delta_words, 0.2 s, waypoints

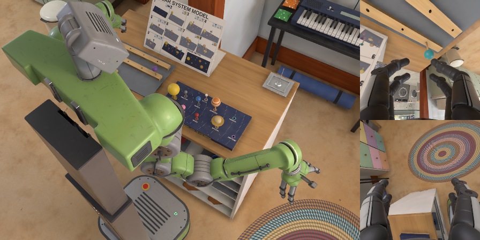R 397 1183 441, 42 91 -3, -68 29 -67, 126, tips 18 -74 147, 18 74 147, -18 74 147, -18 -74 147. L -372 1256 1333, 1 87 50, -100 -1 4, 43, tips 19 30 147, 18 -30 147, -18 -29 147, -18 30 147. Base. Camera 2260, -3 85 52, 100 3 0

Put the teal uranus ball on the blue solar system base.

R right 0 tipaway 0 L left 23 down 17 away 11 tipaway 1 ccw 4 tipright 1t500501500i500500500m500500500r500500500 B500500500
